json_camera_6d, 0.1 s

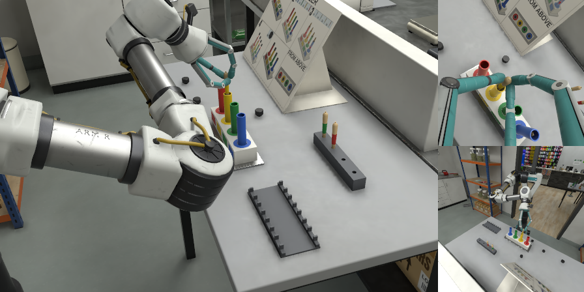R 21 -165 1150, 52 33 79, 69 38 -61, 6, tips 0 -17 200, 5 2 199, -6 2 199. Base. Camera 679, -6 -83 -56
{"arm": {"position": [0.021, -0.165, 1.150], "rotation": [0.501, -0.865, 0.029, 0.692, 0.381, -0.613], "gripper": 0.006, "thumb": [0.000, -0.017, 0.200], "index": [0.005, 0.002, 0.199], "middle": [-0.006, 0.002, 0.199]}, "base": [0.000, 0.000, 0.000]}

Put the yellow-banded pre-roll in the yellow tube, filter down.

{"arm": {"position": [0.022, -0.142, 1.166], "rotation": [0.500, -0.866, 0.028, 0.694, 0.380, -0.612], "gripper": 0.000, "thumb": [0.000, -0.010, 0.198], "index": [0.002, -0.003, 0.197], "middle": [-0.003, -0.002, 0.198]}, "base": [0.000, 0.000, 0.000]}
